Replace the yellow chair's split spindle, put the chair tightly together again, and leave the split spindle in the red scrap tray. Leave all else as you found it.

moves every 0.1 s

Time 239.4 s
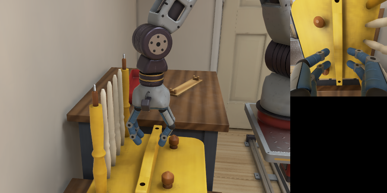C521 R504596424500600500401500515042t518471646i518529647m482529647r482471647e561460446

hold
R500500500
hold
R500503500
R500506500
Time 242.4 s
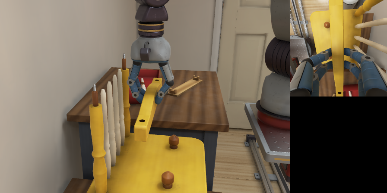C521 R503564424500600500401500515019t518481646i518517646m482517646r482482646e579451454

R486444502
R482446503
R478450503
R471459504500499500500
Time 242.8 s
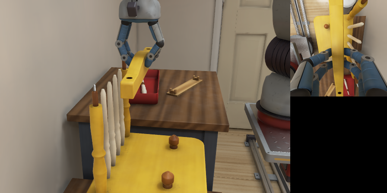C521 R496542426500600500401500515019t518481646i518517646m482517646r482482646e581450456

R460476505
R459492506
R470502504
R485504502
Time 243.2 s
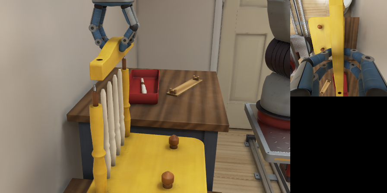C521 R483536428500600500401500514019t518481646i518517646m482517646r482482646e571454454

R494503501
hold
R500499500
hold
hold
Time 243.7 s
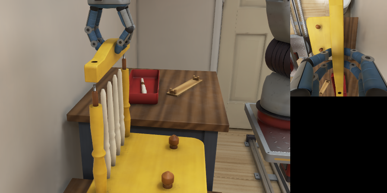C521 R480537428500600500401500514019t518481646i518517646m482517646r482482646e569454454

R500500500
R500502500500501500500
R500503500
R500506500i500464480
R500510500
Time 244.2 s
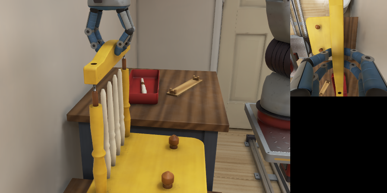C521 R480539428500600500401500515019t518481646i518517646m482517646r482482646e569455454

R499514500
R499518500500501500500
R500519500
R500517500
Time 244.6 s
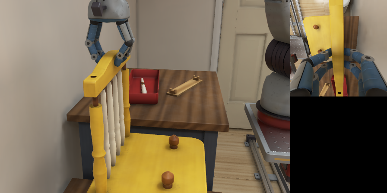C521 R480546428500600500401500516019t518481646i518517646m482517646r482482646e567456453

R500514500
R500513500
R501510500
R500507500
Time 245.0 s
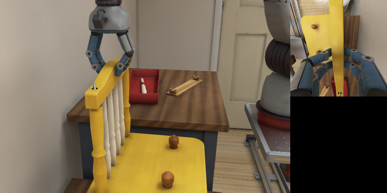C521 R480551428500600500401500516019t518481646i518517646m482517646r482482646e566456453

R500504500t500515494i500479491m500478491r500522491
R500503500t500501500i500498500m500498500r500502500
Rt500499500i500501500m500501500r500499500
hold
Rt500500499
